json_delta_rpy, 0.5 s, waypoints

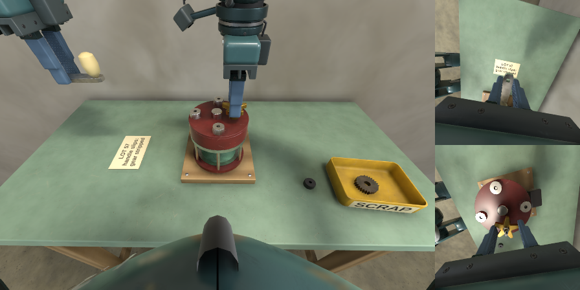R 408 -33 167, 0 0 -100, 100 -2 0, 44. L 428 275 217, 0 0 -100, 100 -2 0, 21. Base. Head 0 46. Camera 110 0 356, 70 0 -72, 0 -100 0

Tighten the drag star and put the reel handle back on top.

{"right": {"position": {"x": 0.1, "y": -0.2, "z": -0.3}, "rotation": {"roll": 0.1, "pitch": 0.0, "yaw": 0.8}, "grip": 0.54}, "left": {"position": {"x": 0.1, "y": 0.1, "z": 0.1}, "rotation": {"roll": -0.1, "pitch": 0.0, "yaw": 0.0}, "grip": 0.00}, "head": {"pan": -0.1, "tilt": -0.1}}
